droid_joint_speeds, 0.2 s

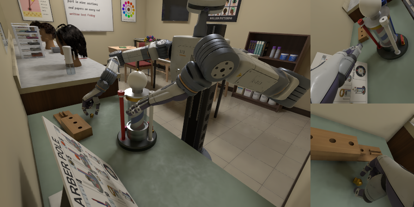R joints 60 61 -74 110 35 -74 94, 572 -307 25, 10 15 -98, 82 -58 0, 19, tips 15 23 124, 15 71 125, 6 43 74, -10 40 66, -22 39 59. L joints 85 44 -67 73 108 -82 -46, 619 219 222, 0 1 -100, -24 97 0, 29, tips 56 -104 74, 27 -144 97, 4 -153 102, -18 -145 98, -40 -123 85. Torso joints 576. Base. Camera 932 446 470, -69 -58 -44, -66 75 5

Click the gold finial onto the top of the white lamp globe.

[-0.06, -0.02, -0.02, -0.05, -0.06, 0.06, 0.02, 0.80, 0.000, 0.000, 0.000, 0.000, 0.000, 0.000, 0.000, 0.000, 0.000, 0.000, 0.000, 0.000, 0.000, 0.000, 0.000, 0.00, 0.00, 0.00, 0.00, 0.00, 0.00, 0.00, 0.69, 0.000, 0.000, 0.000, 0.000, 0.000, 0.000, 0.000, 0.000, 0.000, 0.000, 0.000, 0.000, 0.000, 0.000, 0.000, 0.000, 0.000, 0.000, 0.00]
